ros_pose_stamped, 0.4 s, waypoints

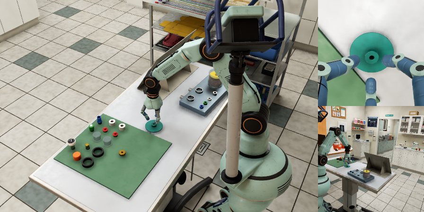R 413 219 64, 0 -1 -100, -69 -72 0, 40, tips 0 -28 147, 24 14 147, -24 14 147. Base. Camera -574 1036 1225, 58 -50 -64, -66 -75 0
pose: {position: {x: 0.4127, y: 0.2191, z: 0.0644}, orientation: {x: 0.928, y: -0.371, z: 0.002, w: 0.003}}
gripper: {position: 0.0401}
thumb: {thumb_x: 0.0000, thumb_y: -0.0280, thumb_z: 0.1470}
index: {index_x: 0.0245, index_y: 0.0139, index_z: 0.1465}
middle: {middle_x: -0.0243, middle_y: 0.0140, middle_z: 0.1467}
base: {forward: 0.0000, left: 0.0000, turn_left: 0.000}

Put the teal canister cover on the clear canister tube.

pose: {position: {x: 0.4133, y: 0.2172, z: 0.0255}, orientation: {x: 0.928, y: -0.372, z: 0.002, w: 0.002}}
gripper: {position: 0.0403}
thumb: {thumb_x: 0.0000, thumb_y: -0.0281, thumb_z: 0.1470}
index: {index_x: 0.0245, index_y: 0.0144, index_z: 0.1465}
middle: {middle_x: -0.0242, middle_y: 0.0138, middle_z: 0.1461}
base: {forward: 0.0000, left: 0.0001, turn_left: 0.000}
